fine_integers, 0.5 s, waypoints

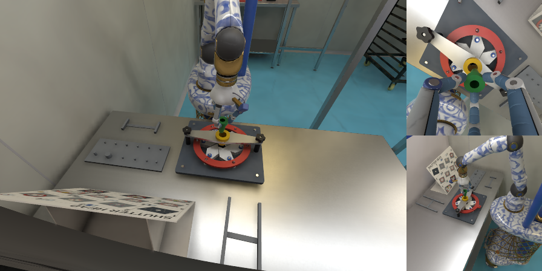R 439 90 185, 0 -1 -100, 15 -99 1, 34, tips 0 -25 146, 22 13 146, -21 12 146. Base. Camera 920 108 620, -67 -12 -73, -16 99 -1
43870,9026,18511,31264,2435,-26,3359,0,-2453,14611,2205,1272,14575,-2096,1248,14591,0,0,0

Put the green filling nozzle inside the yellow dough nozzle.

43838,9485,17595,31321,2442,-32,1918,0,-1466,14281,1028,546,14042,-948,578,14071,4,4,0
